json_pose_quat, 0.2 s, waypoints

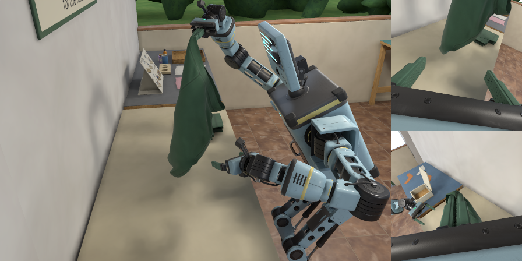R 551 -48 1461, 51 79 -34, 84 -54 0, 3. L 451 290 1090, 40 -85 -35, -90 -43 1, 110. Base. Camera 599 1358 1764, -3 -89 -46, -100 5 -3
{"right": {"position": [0.551, -0.048, 1.461], "rotation": [0.274, -0.719, -0.394, -0.503], "gripper": 0.003}, "left": {"position": [0.451, 0.290, 1.090], "rotation": [0.306, 0.696, -0.436, 0.481], "gripper": 0.110}, "base": [0.000, 0.000, 0.000]}

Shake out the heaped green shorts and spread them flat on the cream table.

{"right": {"rotation": [0.274, -0.718, -0.394, -0.504], "gripper": 0.001}, "left": {"position": [0.451, 0.290, 1.091]}}
